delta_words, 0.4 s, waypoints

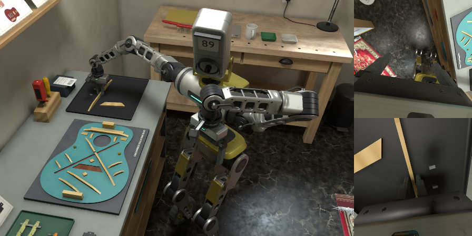R -423 1156 1629, 0 100 0, -97 0 24, 17. L 112 756 757, 0 100 0, -67 0 74, 110. Base. Camera 1181, 2 64 77, 100 -3 0

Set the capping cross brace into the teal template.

R right 0 close 17 L right 0 B500500499
